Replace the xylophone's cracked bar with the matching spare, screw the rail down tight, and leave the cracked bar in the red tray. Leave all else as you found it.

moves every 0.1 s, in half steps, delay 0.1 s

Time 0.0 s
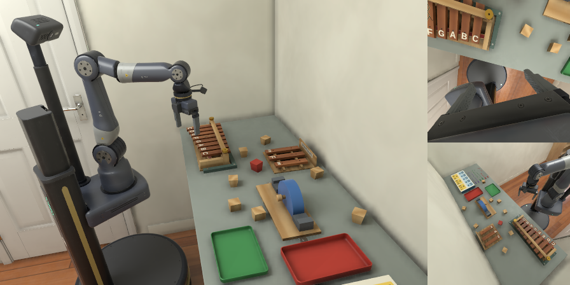C527 R464625526501600500566500425110e381556536

hold
R500496500
R500486500e500486500
R500470500e500468500
R500458500e500458500
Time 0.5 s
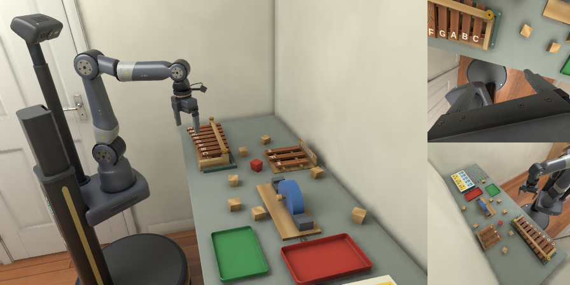C527 R464622526501600500566500425110e381555536

R500450500e500456500
R500448500e498458500
R500452500e500458500
R500460500e500460500
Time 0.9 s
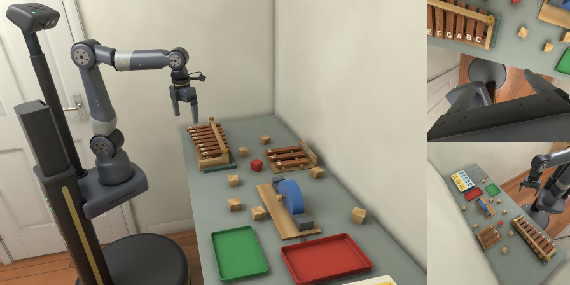C527 R464611526501600500566500425110e381545536

R500462500e500460500
R500462500e500460500
R500460500e500460500
R500460500e500460500
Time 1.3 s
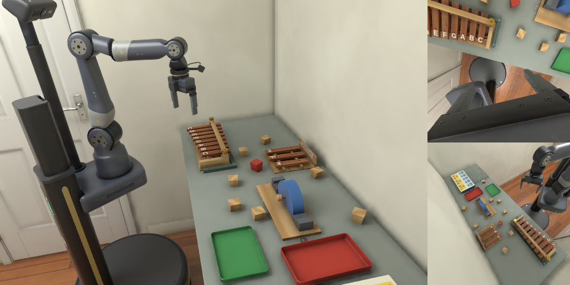C527 R464603526501600500566500425110e381537536

R500460500e500460500
R500460500e500460500
R500468500e500460500
R500478500e502464500
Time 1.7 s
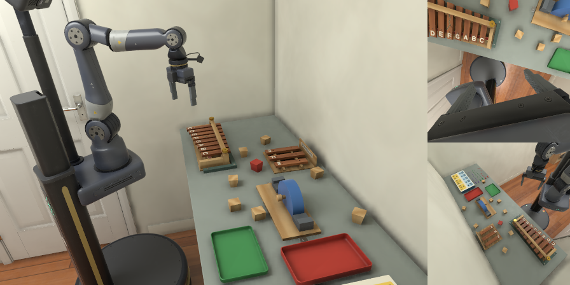C527 R464594526501600500566500425110e381528536

R500490500
hold
hold
hold
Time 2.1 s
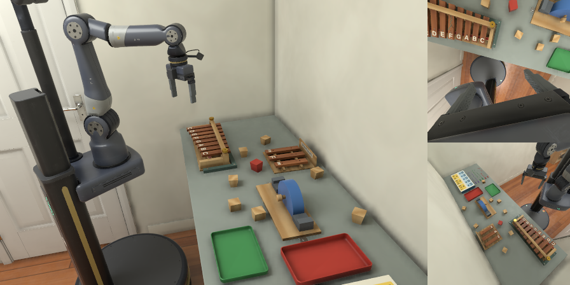C527 R464592526501600500566500425110e381523536

hold
B500499499
B502492493
B506480482
B509466470
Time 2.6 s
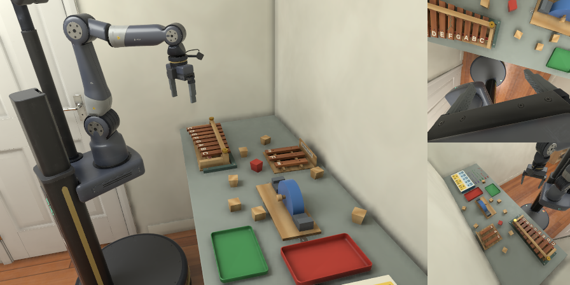C527 R465592525501600500566499425110e382523535

R506502495 B512455460
B513447453
B514441448
B514441448
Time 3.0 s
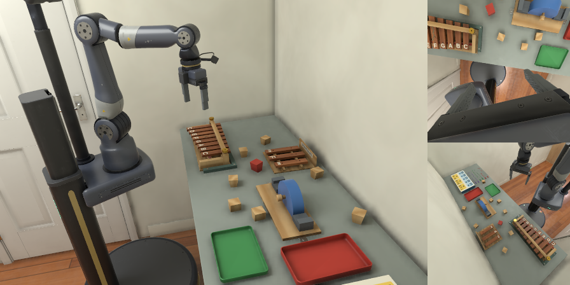C527 R480592502501600500557499418110e398523522

B514443449
B513449454
B511458461
B508470473
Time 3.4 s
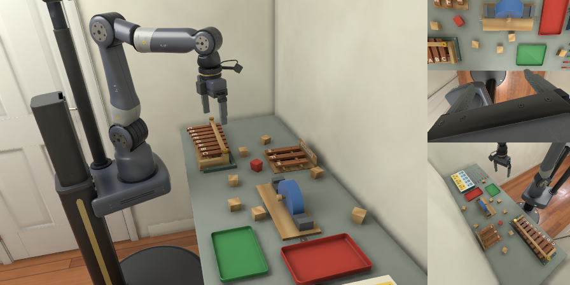C527 R495592469501600500543500410110e418523502

B505482484
hold
hold
hold
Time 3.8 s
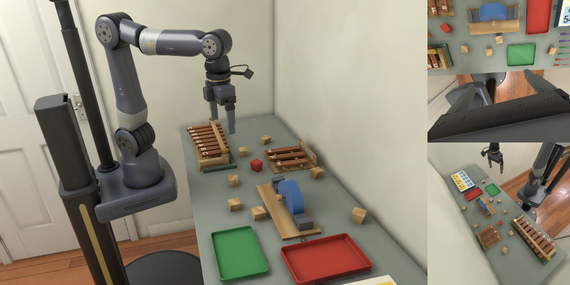C527 R500592457501600500538500408110e424523494

hold
hold
E505502
E526509
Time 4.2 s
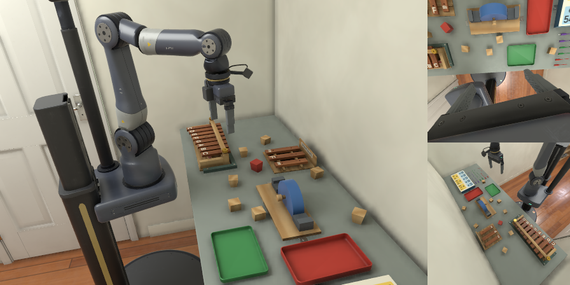C527 R499592457501600500538500408110e424523494

E558520
E588530
E605536
E601535
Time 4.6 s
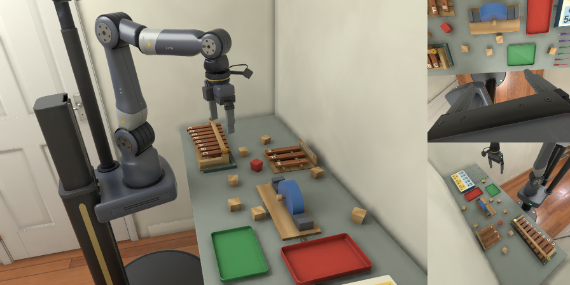C527 R499592457501600500538500408110e424523494

E576527
hold
hold
hold
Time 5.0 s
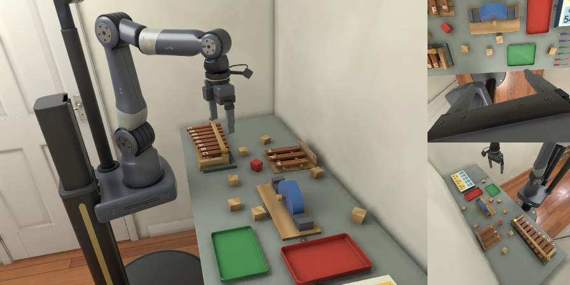C527 R499592457501600500538500408110e424523494

hold
hold
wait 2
R499512518500516500460
R499526538500532502500
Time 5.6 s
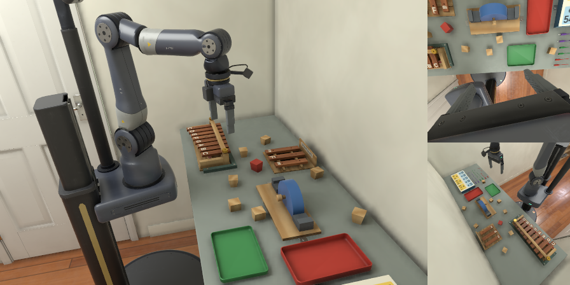C527 R499592457501600500538500408110e424523494

R500538561500538502500
R501548575500538500500
R502552584500538500500
R501556587500540500500
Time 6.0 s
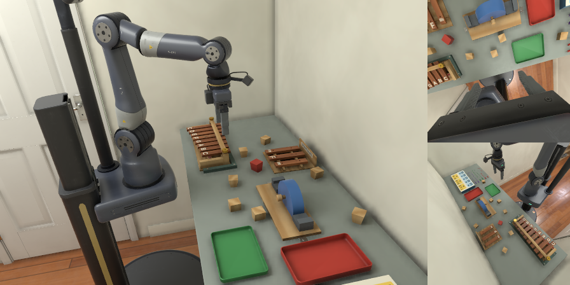C527 R499600469500600500513500401082e421523496

R501556587500540498500
R501556587500538498500
R501556585502538500500
R501558587502540500500
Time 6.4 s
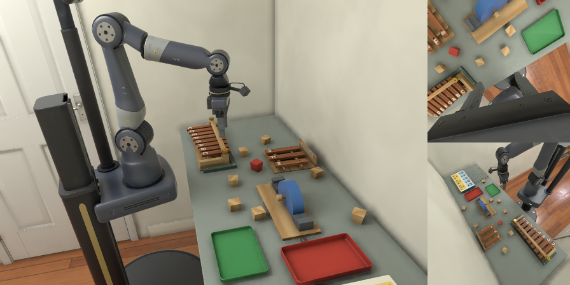C527 R500612489500600499484499401070e421523496

R501558587500540498500
R501554585500538498500
R502554584502538500500
R501556585502538500500
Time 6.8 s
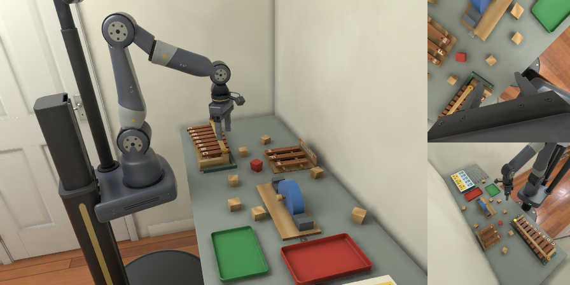C527 R500625508500600499455499410070e428524498

R501556585500538498500
R501556585500538498500
R503558588502538500500
R503556586502538500500
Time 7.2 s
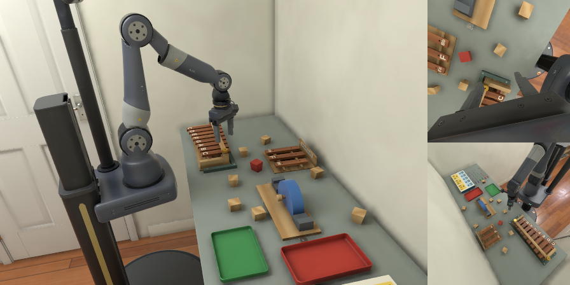C527 R500638527500600499432499427070e439526504

R502554584502540498500
R503550578502540498500
R502540561500540500500
R503528541500536500500
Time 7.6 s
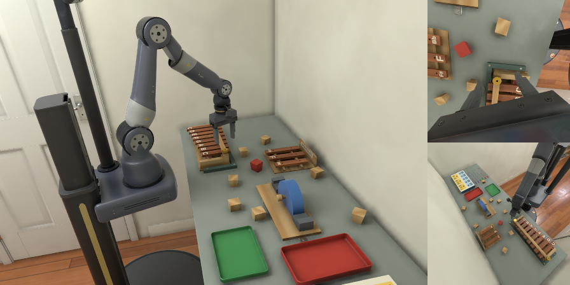C527 R500649545500600500414500450070e450530514

R501514518502522498500
R499506506
hold
hold
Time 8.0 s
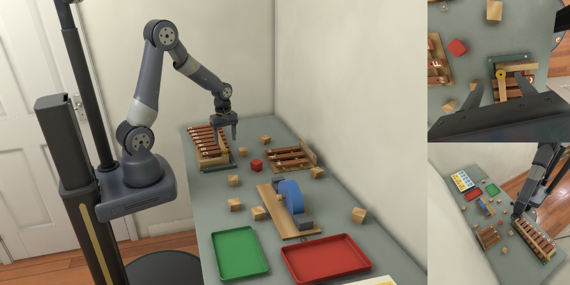C527 R500654551500600500406500466070e453533519

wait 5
R500498498
hold
hold
hold
R494514499500496500472
R492528499500492500500
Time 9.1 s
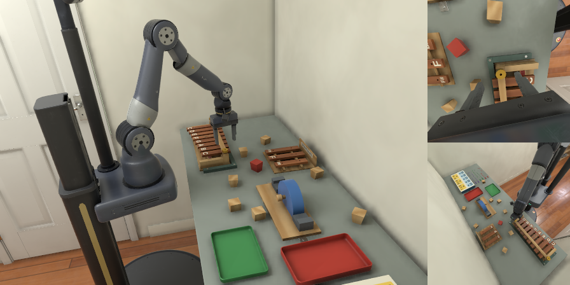C527 R500654551500600500406500465069e453533519

R494536499500490500500
R496538499500492500500
R496534499
R498528498
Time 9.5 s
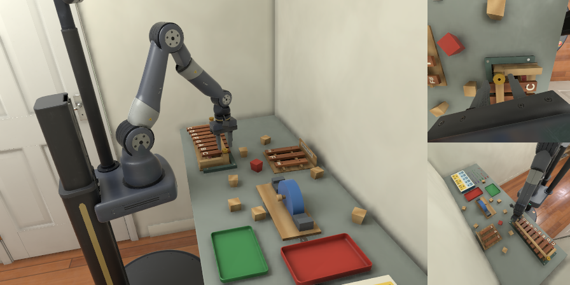C527 R499662551500600500409500459042e457535522

R498518498
R500510498500500500471
R500504498
R500500498500498500500
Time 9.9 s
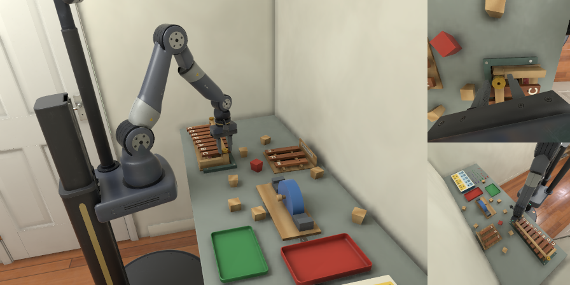C527 R499666551500600500409500459035e460537524

hold
R500498500500494500500
R500498500500486500500
R498498500500478500500
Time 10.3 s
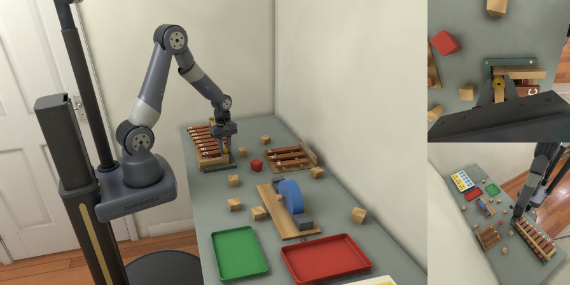C527 R499666551500600500410500456026e460538524

R498498500500460500500
R498498500502440500500
R498498500502416500500
R498498500502400500504
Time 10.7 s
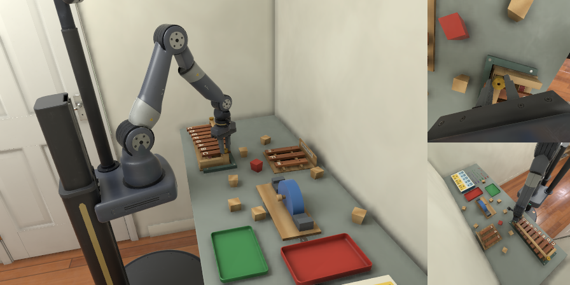C527 R499666551500600500432500427026e460538524

R498498498500396500500
R498498498500396502500
R498498498500398502500
R498498498500396502500
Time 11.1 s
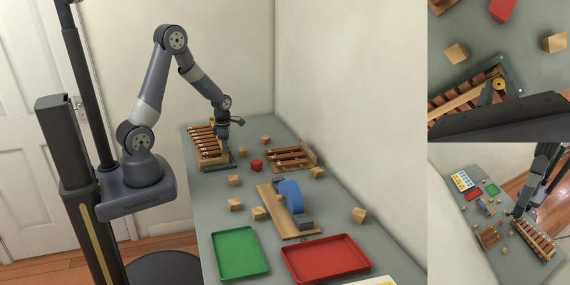C527 R499666551500600500503500400026e460537524

R498498498500400502500
R498498498500398502500
R498498498500396500500
R498498498502398500500
